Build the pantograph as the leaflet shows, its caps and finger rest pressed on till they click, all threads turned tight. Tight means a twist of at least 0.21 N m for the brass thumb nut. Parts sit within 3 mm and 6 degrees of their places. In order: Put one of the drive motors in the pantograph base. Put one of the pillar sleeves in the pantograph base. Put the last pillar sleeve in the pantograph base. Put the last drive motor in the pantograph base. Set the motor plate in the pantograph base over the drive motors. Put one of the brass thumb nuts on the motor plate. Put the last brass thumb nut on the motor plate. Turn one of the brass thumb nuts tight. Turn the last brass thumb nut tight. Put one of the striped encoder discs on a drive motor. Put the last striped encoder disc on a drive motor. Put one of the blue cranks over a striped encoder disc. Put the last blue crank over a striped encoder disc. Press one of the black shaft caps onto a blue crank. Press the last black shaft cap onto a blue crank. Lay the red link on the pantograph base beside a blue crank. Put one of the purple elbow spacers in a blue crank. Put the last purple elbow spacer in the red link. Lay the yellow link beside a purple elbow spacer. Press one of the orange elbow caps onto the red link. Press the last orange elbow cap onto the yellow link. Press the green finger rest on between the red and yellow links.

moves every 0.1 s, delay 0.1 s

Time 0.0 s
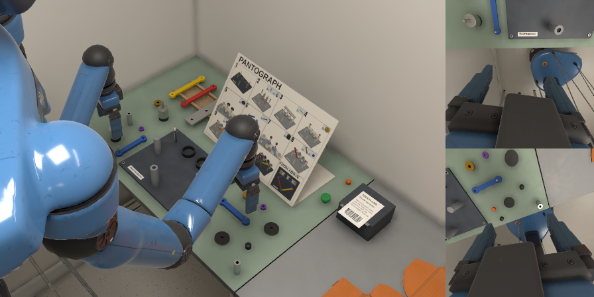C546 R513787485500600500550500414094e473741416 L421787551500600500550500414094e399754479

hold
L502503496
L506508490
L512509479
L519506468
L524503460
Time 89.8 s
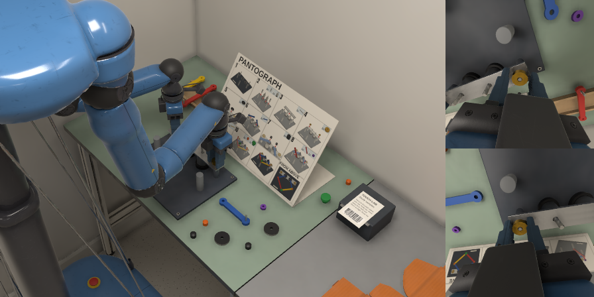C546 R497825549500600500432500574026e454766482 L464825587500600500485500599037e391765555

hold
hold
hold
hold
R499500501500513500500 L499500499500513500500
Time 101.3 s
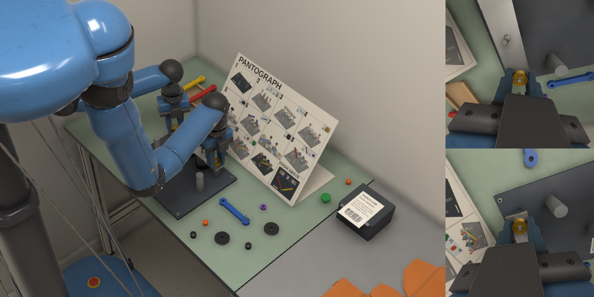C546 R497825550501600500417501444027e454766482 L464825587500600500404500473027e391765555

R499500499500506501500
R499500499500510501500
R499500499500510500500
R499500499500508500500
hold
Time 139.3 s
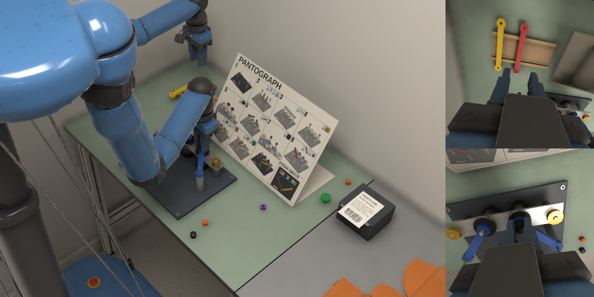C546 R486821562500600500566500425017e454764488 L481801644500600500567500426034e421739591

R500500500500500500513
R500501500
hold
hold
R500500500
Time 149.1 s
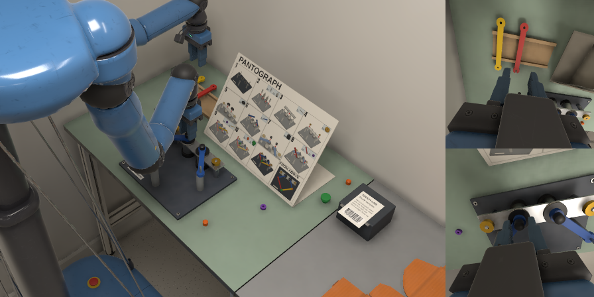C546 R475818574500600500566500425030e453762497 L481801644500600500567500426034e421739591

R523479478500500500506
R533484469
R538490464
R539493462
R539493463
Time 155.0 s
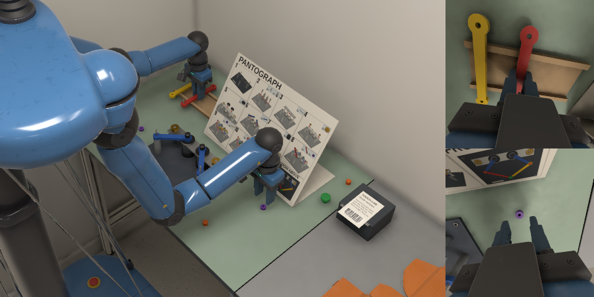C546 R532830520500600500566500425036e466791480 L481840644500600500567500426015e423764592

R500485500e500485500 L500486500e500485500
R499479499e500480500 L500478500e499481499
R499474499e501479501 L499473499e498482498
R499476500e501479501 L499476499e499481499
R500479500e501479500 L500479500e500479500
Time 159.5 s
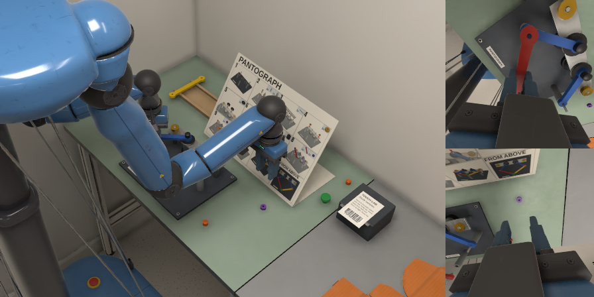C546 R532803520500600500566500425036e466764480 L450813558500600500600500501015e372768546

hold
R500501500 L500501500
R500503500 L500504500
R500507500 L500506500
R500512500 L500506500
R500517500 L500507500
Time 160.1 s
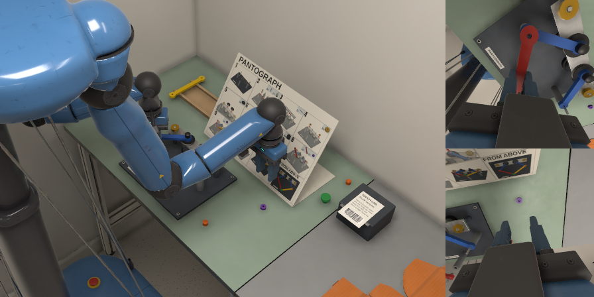C546 R532806520500600500566500425036e465764479 L450815558500600500600500501015e372768546

R499523500 L500508500
R499528500 L500509500
R500533500 L500510500
R500537500 L500509500
R500538499 L500508500
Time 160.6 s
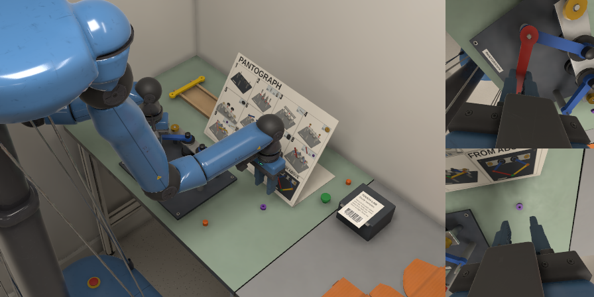C546 R532826520500600500566500425036e464765479 L450821559500600500600500501015e371768546

R500535500500499500500 L500506500
R500530500
R500524500
R500519500
R500513500
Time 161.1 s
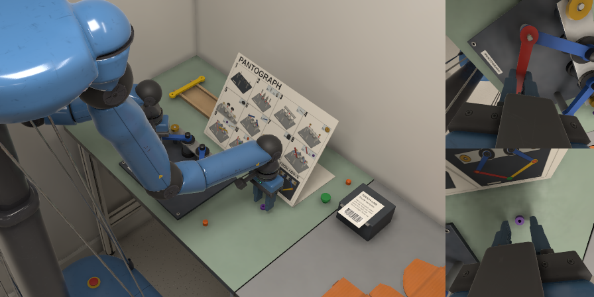C546 R532839520500600500567500426036e465764479 L450822559500600500600500501015e371768546

R500508500
R500505500
hold
hold
hold
hold
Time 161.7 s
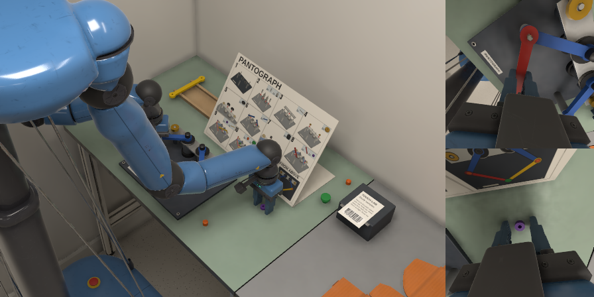C546 R532842520500600500567500426036e466764480 L450822559500600500600500501015e371768546

R500500500500500500464 L500501500500500500513
hold
hold
hold
hold
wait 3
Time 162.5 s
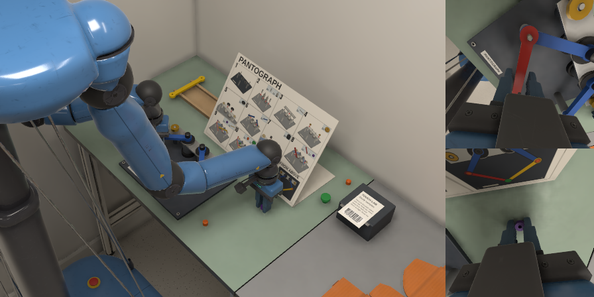C546 R532842520500600500567500426017e466764480 L450822559500600500600500501028e371768546

R499496500 L500496500
R497490501 L500489500
R490483503 L497482507500503501508
R478475507 L492476521500511500500
R467471511 L487477534500518500500
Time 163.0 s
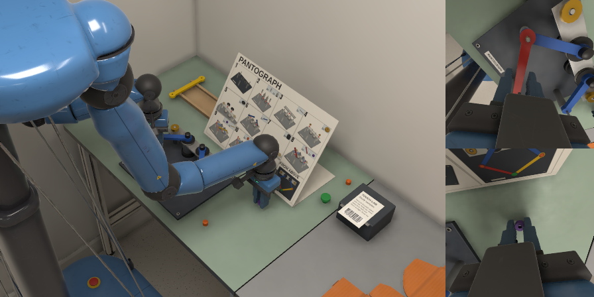C546 R526833522501600500567500426017e461765478 L448813565500600500599500490036e371768546

R461470515 L482485543500523500500
R458470516 L481497548500526500500
R457470515 L482512548501526501500
R457471515 L484523545501524501500
R458472515 L484530541501523500500
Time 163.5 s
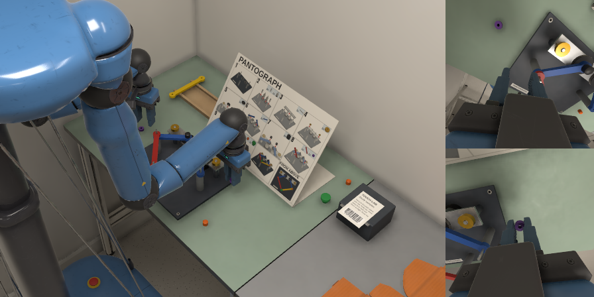C546 R505818530501600500567499426017e449767472 L439816588500600499587500450036e372768547

R460475514 L485532537501521500500
R466481512 L487528532501517500500
R473488510 L491521525501513500500
R479494508 L494514516501509500500
R485501505 L497509509501505500500
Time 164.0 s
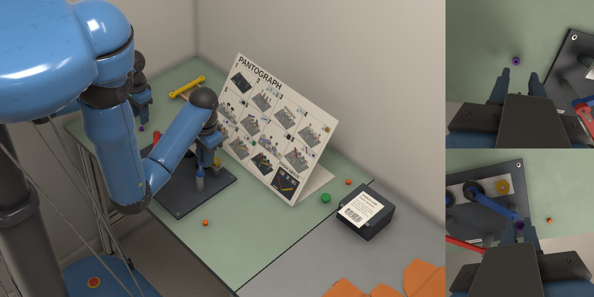C546 R488809536501600500567499426017e446767470 L433830603500600500568500427036e375767549

R493507502
R498509500
hold
hold
hold
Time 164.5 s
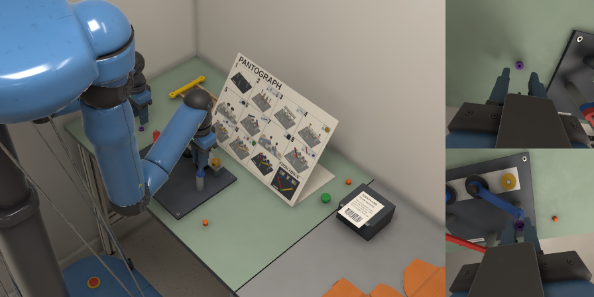C546 R486811537500600500567500426017e446768469 L433830604500600500567500426036e375767549

R500503500 L499502500
R499506501 L500504500
R499507500 L500508500
R500506500 L500511500
R500506500 L500515500
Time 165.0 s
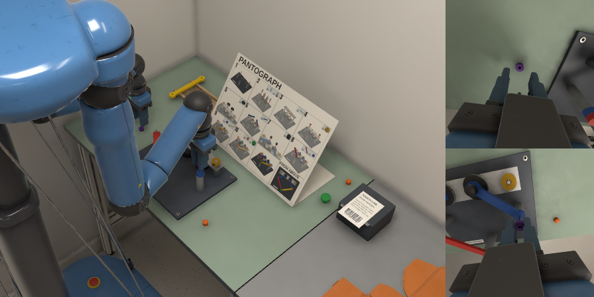C546 R485814537500600500567500426017e445768469 L433834604500600500567500426036e375767550

R500506500 L500516501
R499510500 L500515501
R498513500 L500512500
R498511500 L500509499
R499508500 L500505500
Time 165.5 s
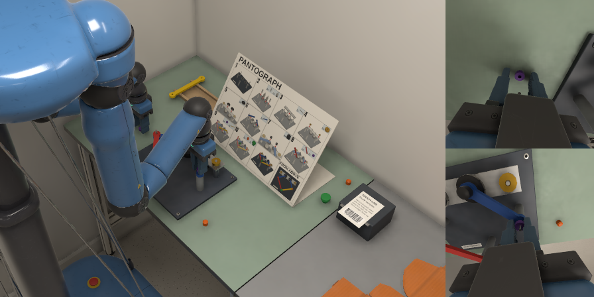C546 R485820537500600500567500426017e445768468 L433842604500600500567500426036e376767551

hold
hold
hold
R500500500500500500513 L500500500500500500464
hold
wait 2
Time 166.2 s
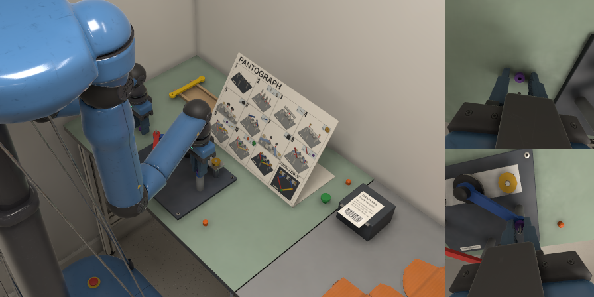C546 R485821537500600500567500426017e445768468 L433842604500600500567500426024e376767551

hold
hold
R500497500 L500496499
R500491500 L501490497
R500482497 L504481492
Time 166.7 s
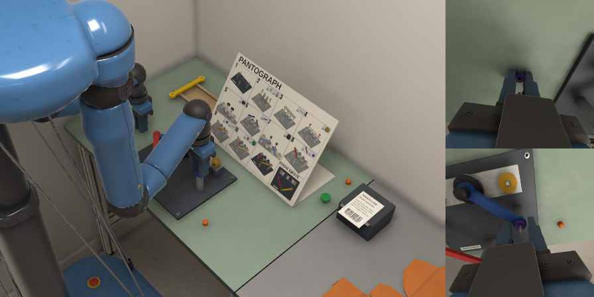C546 R485819537500600500567500426030e445768468 L433840604500600500567500426017e376767550

R501473490 L509471484
R503473478500500500504 L514465477
R505479464 L517463472
R506485456 L518462469
R507488454 L519462468
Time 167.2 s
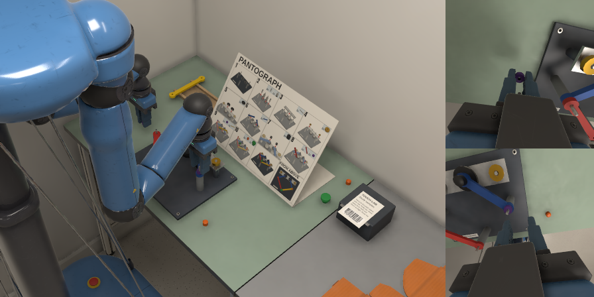C546 R486808525500600500567500426034e439767461 L440823593500600501567501426017e374768548

R506491459 L518467470
R505493466499501500500 L516474473
R504495475 L514484478
R503497484 L511493483
R501498491 L507501489
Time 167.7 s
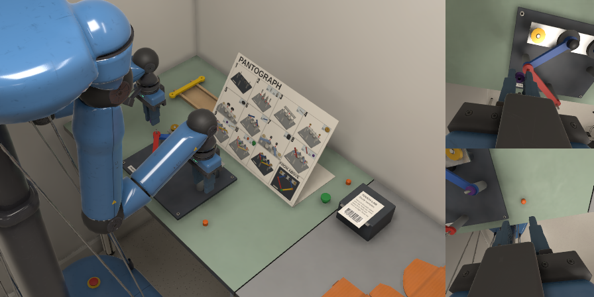C546 R489803506500600500566500425034e431766455 L449809578500600501567501426017e377767548

L503508495
L501508498499500500500
L500504500
hold
L500500500
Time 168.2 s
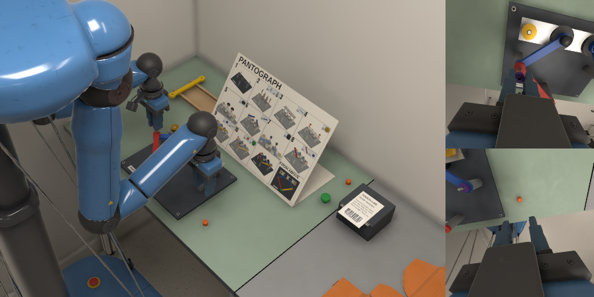C546 R489803505500600500566500425034e431766455 L450812576500600500567500426017e377767548

hold
L500501499
L500504499
L500506500
L500506500
L500507500
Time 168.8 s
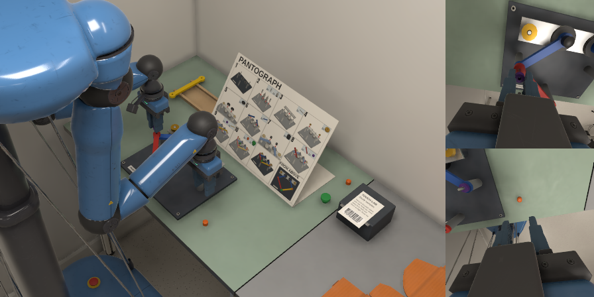C546 R489803505500600500566500425034e431766455 L450814576500600500567500426017e376767548

L500509500
L500509500
L500508500
L500506500
L500503500
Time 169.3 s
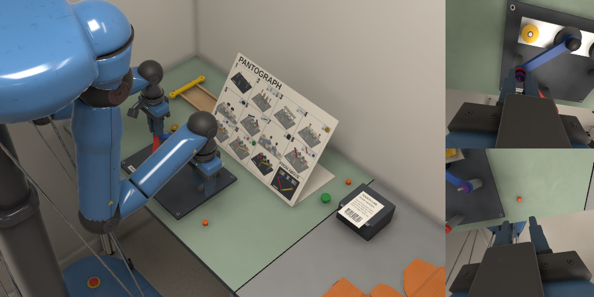C546 R489803505500600500566500425034e431766455 L450819576500600500567500426017e376767548

hold
hold
L499500500500500500513
hold
L500500500
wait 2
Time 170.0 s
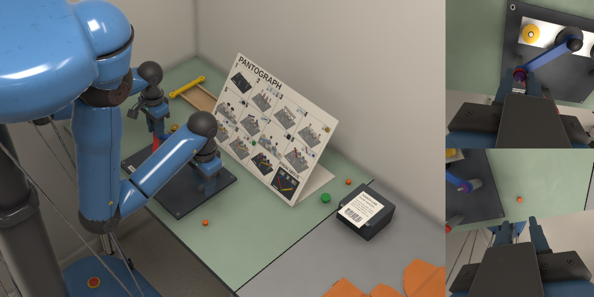C546 R489803505500600500566500425034e431766455 L450819576500600500567500426030e376767548

hold
L500496500
L500490500
L502484506
L504479517
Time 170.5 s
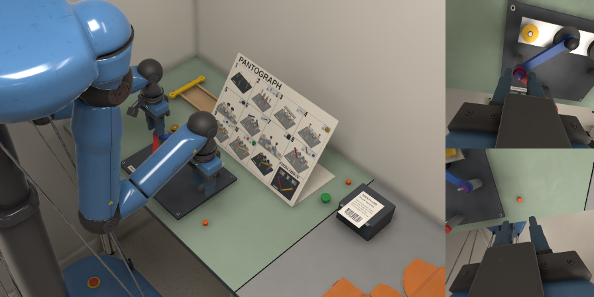C546 R489803505500600500566500425034e431766455 L450815577500600500567500426030e377767548

L507480529500500500504
L510487540500499501500
L511493547
L511495549
L511495549501499500500
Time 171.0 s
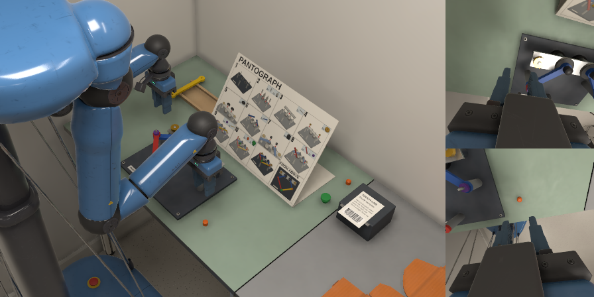C546 R489803505500600500566500425034e431766455 L456808599499600499568500426034e390765558

L511495548
L511495548
L512495548500499500500
L512495548
L512495548501499499500
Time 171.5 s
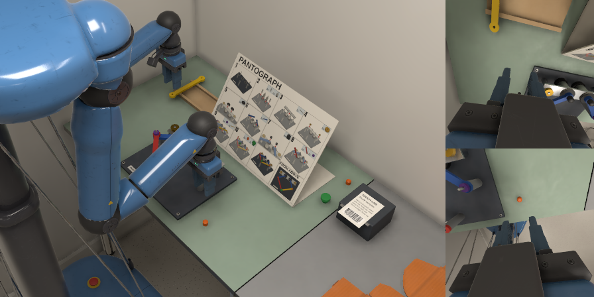C546 R489803505500600500566500425034e431766455 L462806626499600499569500428034e403757574

L511494548
L511494547501499500500
L510495542
L508496535
L506497526
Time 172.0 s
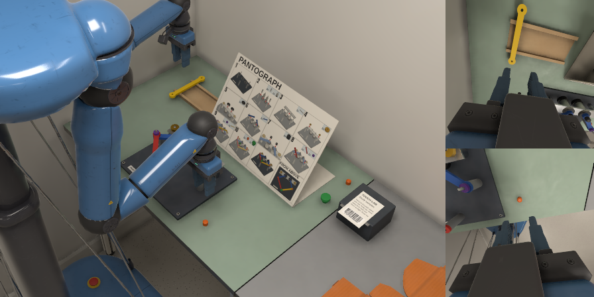C546 R489803505500600500566500425034e431766455 L468803651499600500570500428034e414743592

L504498516
L502498508
L501499503
hold
L500500499500499500500
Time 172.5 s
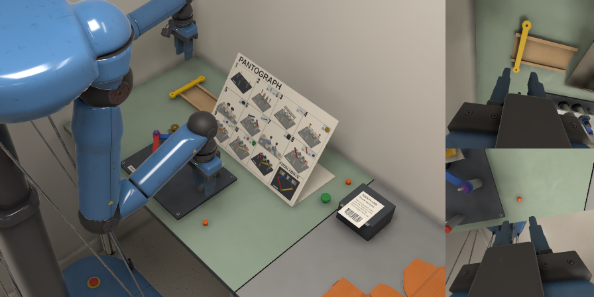C546 R489803505500600500566500425034e431766455 L469803655500600500570500428034e416739596

hold
hold
R500501500 L500501500
R500507500e500507500 L500506500e500507500
R500515499e500516500 L500514500e500516500
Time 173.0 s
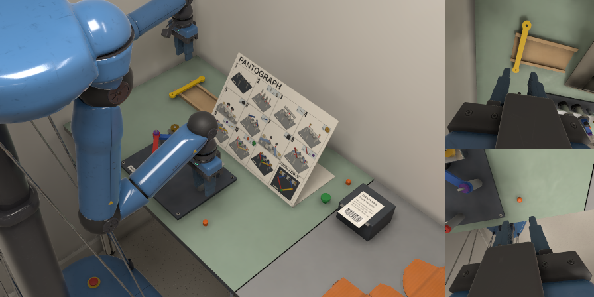C546 R489804505500600500566500425034e431767455 L469804655500600500571500429034e416740596

R500521500e500521500 L500521500e500521500
R500525500e499521499 L500526500e500521500
R500524500e499520499 L500525500e500521500
R500522500e500520500 L500522500e500520500
R500519500e500520500 L500519500e500520500
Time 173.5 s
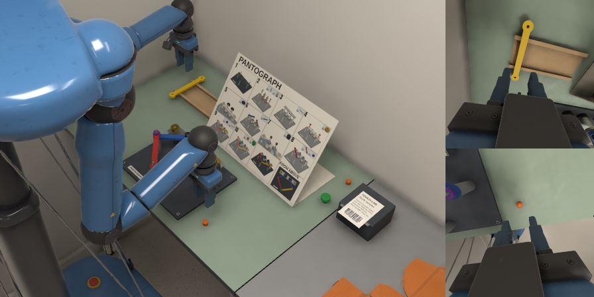C546 R489819505500600500566500425034e430778455 L469819655500600500571500429034e416751596

R500519500e500520500 L500519500e500520500
R500519500e500520500 L500519500e500520500
R500520500e500520500 L500519500e500520500
R500519500e500520500 L500518500e500521500
R500514500e501521501 L500514500e499521499
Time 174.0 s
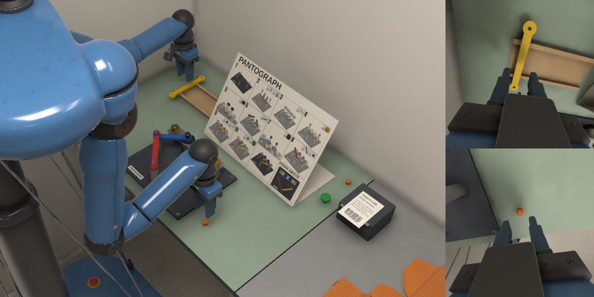C546 R489829505500600500566500425034e430790455 L469828655500600500571500429034e416762596

R500506500e501514501 L500508500e499515499
hold
hold
hold
hold
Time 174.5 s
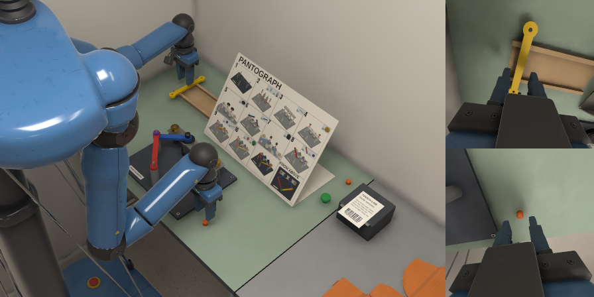C546 R489830505500600500566500425034e431793455 L469830655500600500571500429034e416766596

L501505500500502500500
L502510501500503500500
L502516502500503500500
L502519502500502500500
L501515501
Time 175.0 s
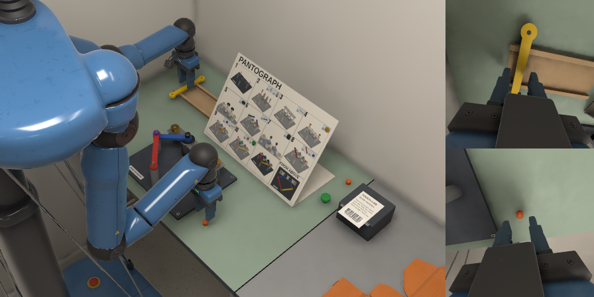C546 R489830505500600500566500425034e431793455 L470837655500600500568500426034e418763597

L500509500
L500505500
L500501500
L500499500500501500500
L500500500500501500466
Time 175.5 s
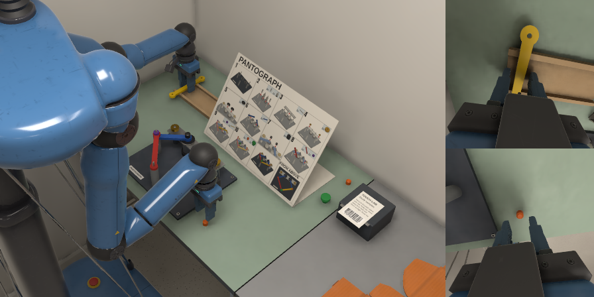C546 R489830505500600500566500425034e431793455 L470840655500600500567500426034e418763598

L500500500
hold
hold
hold
hold
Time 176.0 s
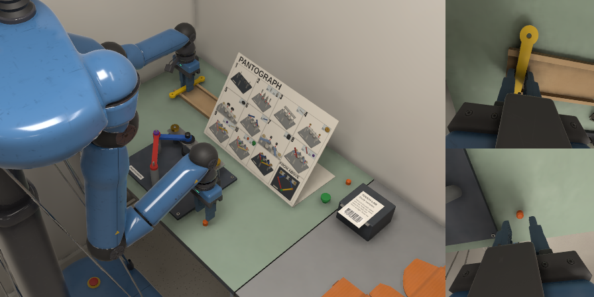C546 R489830505500600500566500425034e431793455 L470840656500600500567500426016e418763598

hold
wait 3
R500498500 L500498500
R500493500e499492500 L500492500e500493500
R500486500e499484499 L500485500e500484500
R499480499e500480500 L500479500e500480500
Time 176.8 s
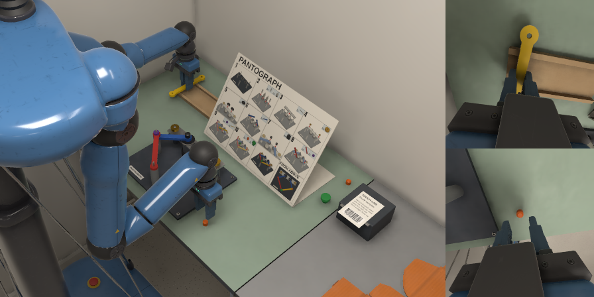C546 R490827505500600500566500425034e431790455 L470836656500600500567500426015e418759598

R499475499e501480501 L499474499e498483499
R500474500e501480501 L499474499e498482499
R500478500e500479500 L500479500e500479500
R500480500e500480500 L500481500e500479501
R500481500e500480500 L500481500e500480500
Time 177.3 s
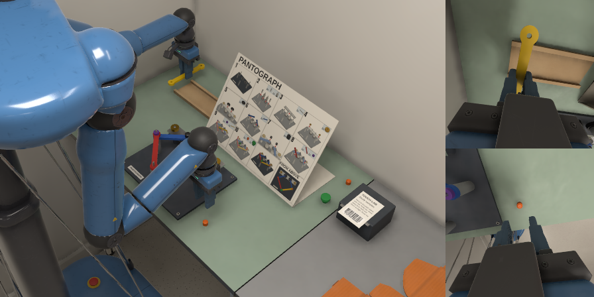C546 R489814505500600500566500425034e431779455 L470823656500600500567500426015e418748598

R500481500e500480500 L500481500e500480500
R500481500e500480500 L500480500e500480500
R500481500e500480500 L500480500e500480500
R500484500e499480499 L500483500e500479501
R500490500e498484498 L500490500e501482501
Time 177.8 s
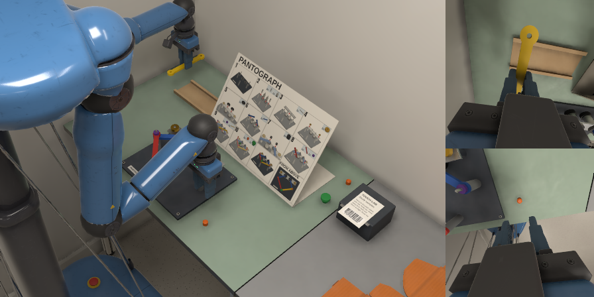C546 R489804505500600500566500425034e431768455 L470813656500600500567500426015e418737598

hold
hold
hold
R500499500 L500499500
hold
L499499496
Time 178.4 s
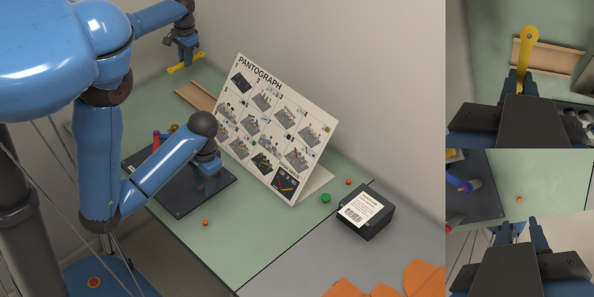C546 R489803505500600500566500425034e431766455 L470812656500600500567500426015e418735598

L499499490500502500500
L500499481500504500500
L500498468500507500500
L499499457500509500500
L499499451500510500500
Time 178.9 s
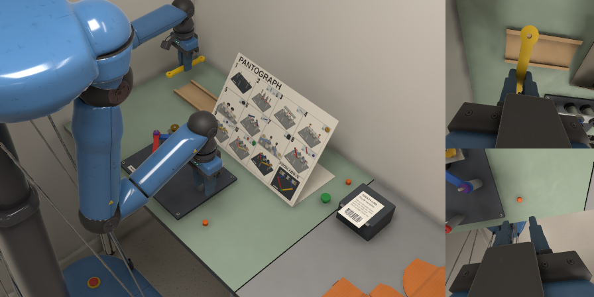C546 R489803505500600500566500425034e431766455 L470812644500600500561500420015e413747586

L499498449499511500500
L499498448499511500500
L499499449499511500500
L499499449499511501500
L500499448500511500500
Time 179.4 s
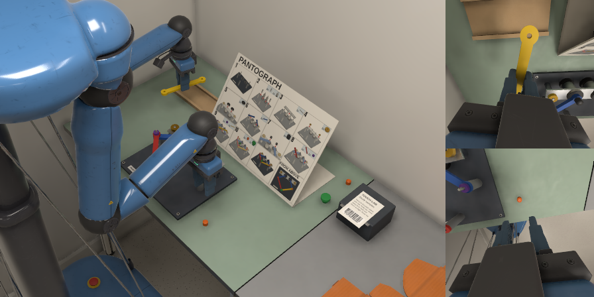C546 R489803505500600500566500425034e431766455 L469811616500600500543500410015e404759568

L500499448500511500500
L499499448499511500500
L499498449499511500500
L499499449499511500500
L499499449499511500500
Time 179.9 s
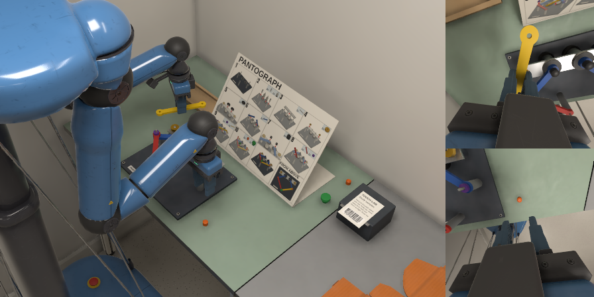C546 R489803505500600500566500425034e431766455 L469810588500600500523500403015e395764556

L499499449500511500500
L500498449500511500500
L500498449499510500500
L499498451499510500500
L499499457499509500500
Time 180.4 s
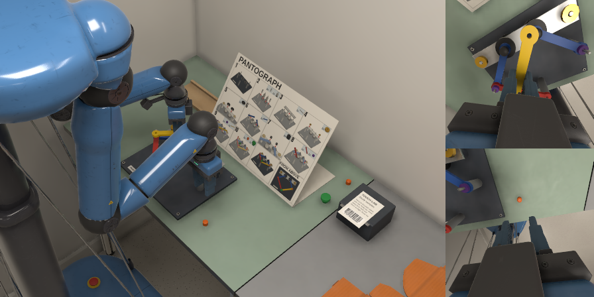C546 R489803505500600500566500425034e431766455 L468809559500600500502500400015e390766548

L500499467499507500500
L500500475499505501500
L500500481500504500500
L500501483500504500500
L500503484500504500500
